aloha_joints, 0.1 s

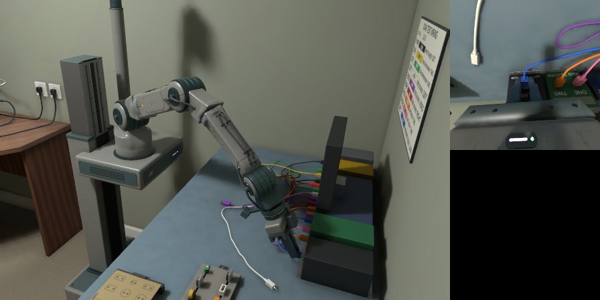R joints 26 60 -1 63 26 32 -46, 764 -290 52, 50 0 -87, -2 100 -1, 15. Torso joints 521. Base. Camera 838 -1073 710, -31 85 -43, 93 36 3
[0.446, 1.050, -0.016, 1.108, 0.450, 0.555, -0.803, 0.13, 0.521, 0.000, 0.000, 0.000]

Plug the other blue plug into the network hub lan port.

[0.438, 1.078, -0.020, 1.057, 0.448, 0.564, -0.790, 0.00, 0.521, 0.000, 0.000, 0.000]
